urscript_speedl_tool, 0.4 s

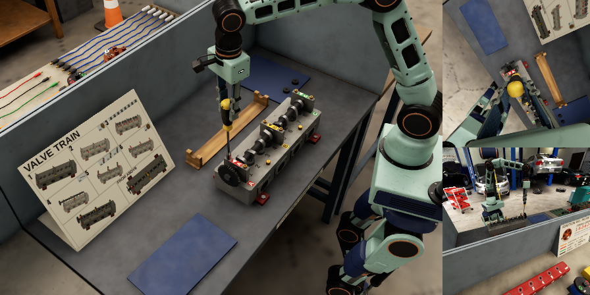R 21 793 914, 1 100 0, -63 0 78, 31. Base. Camera 1140, 0 72 70, 100 0 0

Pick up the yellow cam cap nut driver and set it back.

speedl(in_tool([0.000, 0.000, -0.005, 0.00, 0.00, -0.25]), a=5)
rq_move(215)
set_base([0.000, 0.000, 0.000])
